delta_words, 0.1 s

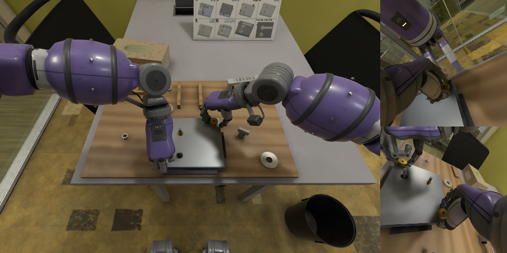R 79 452 303, 2 100 0, -88 2 47, 32, tips 15 23 124, 24 70 125, 6 70 125, -10 40 65. L -82 452 177, 0 100 0, -14 0 99, 19, tips 15 -30 124, 23 -64 125, 6 -65 125, -10 -40 59. Base. Head 0 58. Camera 1246, 0 85 53, 100 0 0

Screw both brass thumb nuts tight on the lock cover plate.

R up 1 away 1 ccw 25 open 1t500500500i500500500m501501500r500500500 L right 0 tipaway 1 cw 24 close 15t501490497i499504499m500504498r500499497 B500500500
